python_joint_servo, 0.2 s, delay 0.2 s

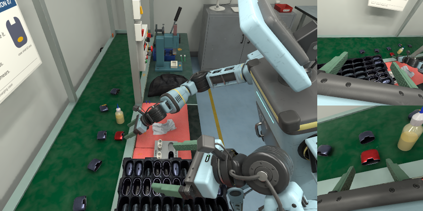R joints 80 31 -75 79 17 -52 -113, 695 -201 57, 77 -1 -64, -2 -100 0, 80. L joints 85 69 -24 133 75 -76 -145, 478 277 452, 80 -34 -50, -38 -92 1, 110. Torso joints 437. Base. Camera 482 557 864, 5 -77 -64, -100 -5 -2
right.servo_j([1.388, 0.542, -1.316, 1.382, 0.293, -0.914, -1.968])
right.gripper.move(0.080)
left.servo_j([1.478, 1.205, -0.420, 2.322, 1.302, -1.323, -2.525])
left.gripper.move(0.110)
torso.move(0.437)
base.move(0.000, 0.000, 0.000)

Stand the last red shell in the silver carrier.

right.servo_j([1.390, 0.492, -1.321, 1.256, 0.304, -0.834, -1.993])
right.gripper.move(0.070)
